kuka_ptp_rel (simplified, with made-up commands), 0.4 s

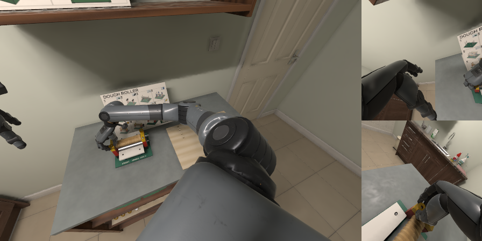R joints 45 43 -47 84 85 -62 -43, 612 -116 132, 0 -1 -100, 23 97 -1, 16, tips 17 33 123, 25 66 125, 6 65 124, -13 40 64. L joints 92 57 -67 92 -107 79 -124, 604 57 431, 0 0 -100, -100 0 0, 96, tips 17 13 122, 29 -106 123, 6 -107 125, -18 -107 121. Torso joints 756. Base. Head -53 47. Camera 98 -65 710, 41 -54 -73, -80 -61 0

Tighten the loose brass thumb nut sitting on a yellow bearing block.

R: PTP_REL {A1 -12.89, A2 -2.93, A3 3.07, A4 13.73, A5 -44.50, A6 1.74, A7 59.66}
R: GRIP(0.8)
R: SET_thumb({thumb_x 0.3, thumb_y 1.2, thumb_z 0.3})
R: SET_index({index_x -0.1, index_y -2.9, index_z -1.1})
R: SET_middle({middle_x 0.0, middle_y -2.3, middle_z -1.1})
R: SET_ring({ring_x -0.1, ring_y 0.1, ring_z -4.2})
L: PTP_REL {A1 0.15, A2 -0.11, A3 0.00, A4 0.09, A5 -0.04, A6 0.18, A7 0.18}
